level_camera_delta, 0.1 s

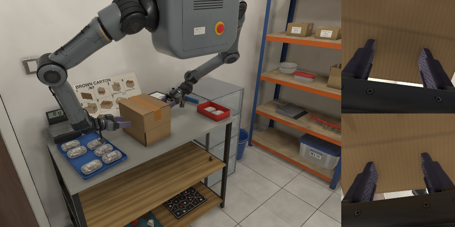R -67 582 1295, -72 28 -64, 67 5 -74, 70. L -270 588 1116, 74 24 63, -65 0 76, 70. Base. Camera 714, -2 44 90, 100 3 0

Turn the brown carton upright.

R498506491493503500500 L500500500 B500500500
